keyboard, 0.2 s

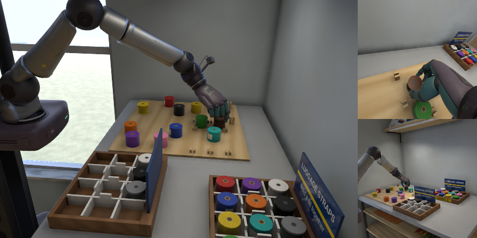R 158 400 917, 26 94 22, 64 0 -76, 26, tips 15 18 124, 15 74 126, 7 44 70, -10 40 62, -21 39 56. Base. Camera 455, 1 41 91, 100 -2 0

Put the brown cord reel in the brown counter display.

> a14 r22 s12 x15 middle 0 0 -1 ring 0 0 -1 little 0 1 -1
